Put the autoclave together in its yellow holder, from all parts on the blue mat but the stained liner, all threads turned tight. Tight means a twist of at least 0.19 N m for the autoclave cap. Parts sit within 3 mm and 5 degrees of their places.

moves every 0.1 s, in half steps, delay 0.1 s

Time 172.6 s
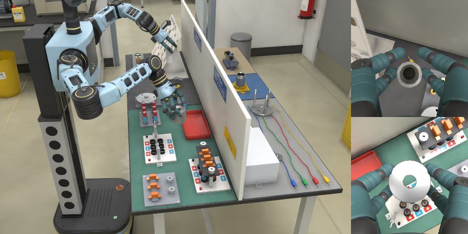C532 R502693569548586482466500406042t519471630i519529631m481531631r481469631e423655524 L494683719559576526540501408016t519518629i519486628m481475631r481525631e417644767

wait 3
B500499500
B499496502
B497492505
B495487507
B493483509
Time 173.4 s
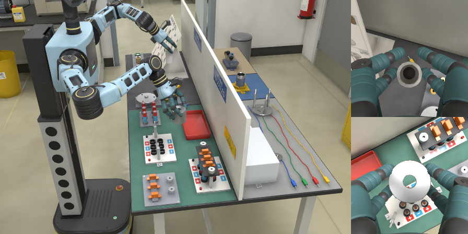C532 R502693569548586482466499406042t519471630i519529631m481531631r481469631e424655522 L493683718559577526540500409016t519518629i519486628m481475631r481525631e416644765

B492479512
B491474514
B490470517
B488466519
R496498498 B487462521
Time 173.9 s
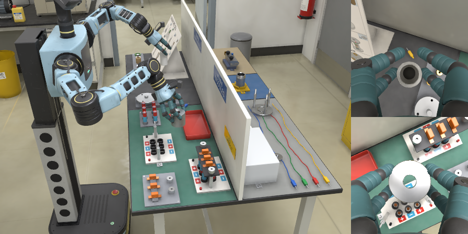C532 R501693562549586485471499404042t519471630i519529631m481531631r481469631e425655512 L485683711557577529545500411016t519518629i519486628m481475631r481525631e406644754

B485458523
B484455525
B483451527
B482448528
B481445530
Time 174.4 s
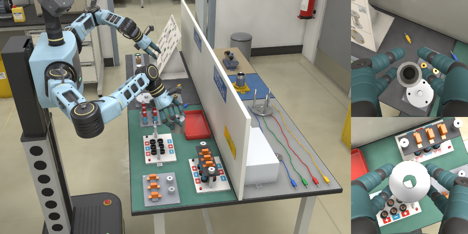C532 R501693550550586489480499402042t519471630i519529631m481531631r481469631e430655493 L471683697555576534553500415016t519518629i519486628m481475631r481525631e388644733

L498498498 B481443532
B480440533
B479437534
B478435536
B478434537
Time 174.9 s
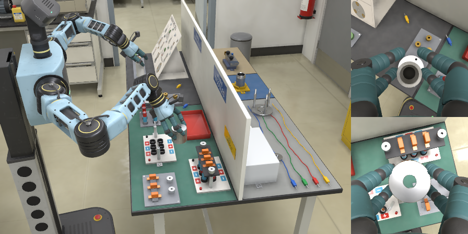C532 R502693534551586495492499400042t519471630i519529631m481531631r481469631e439655469 L455683676550577541563500422016t519518629i519486628m481475631r481525631e368644701

B477433537
B477431537
B477430538
B477429539
B476429539
